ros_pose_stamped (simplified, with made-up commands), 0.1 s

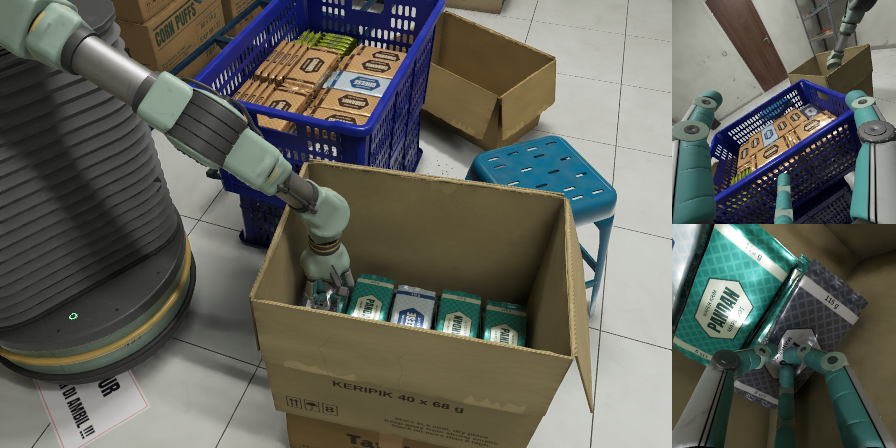R 330 -593 365, -3 0 -100, -65 76 2, 14, tips 0 -17 146, 7 4 142, -16 13 146. L 475 66 767, 23 -96 -13, -97 -24 4, 142, tips 0 82 147, 71 -41 147, -71 -41 147. Camera -116 -1177 1346, 44 53 -73, 76 -65 -2
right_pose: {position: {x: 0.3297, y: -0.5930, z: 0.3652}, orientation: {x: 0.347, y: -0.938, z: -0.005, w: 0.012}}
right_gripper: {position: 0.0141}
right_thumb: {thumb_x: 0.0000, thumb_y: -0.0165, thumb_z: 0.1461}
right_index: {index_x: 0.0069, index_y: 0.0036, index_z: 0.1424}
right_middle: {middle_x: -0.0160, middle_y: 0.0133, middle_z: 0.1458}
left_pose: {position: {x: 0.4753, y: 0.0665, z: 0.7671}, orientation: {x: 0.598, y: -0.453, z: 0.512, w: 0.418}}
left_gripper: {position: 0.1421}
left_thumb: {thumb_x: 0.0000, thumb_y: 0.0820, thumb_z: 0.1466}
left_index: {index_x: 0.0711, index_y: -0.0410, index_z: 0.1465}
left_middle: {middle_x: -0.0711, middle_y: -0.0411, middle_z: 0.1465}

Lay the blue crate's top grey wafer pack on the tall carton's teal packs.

right_pose: {position: {x: 0.3298, y: -0.5929, z: 0.3656}, orientation: {x: 0.347, y: -0.938, z: -0.006, w: 0.012}}
right_gripper: {position: 0.0165}
right_thumb: {thumb_x: 0.0000, thumb_y: -0.0185, thumb_z: 0.1451}
right_index: {index_x: 0.0149, index_y: 0.0086, index_z: 0.1444}
right_middle: {middle_x: -0.0170, middle_y: 0.0103, middle_z: 0.1448}
left_pose: {position: {x: 0.4753, y: 0.0666, z: 0.7672}, orientation: {x: 0.598, y: -0.453, z: 0.512, w: 0.418}}
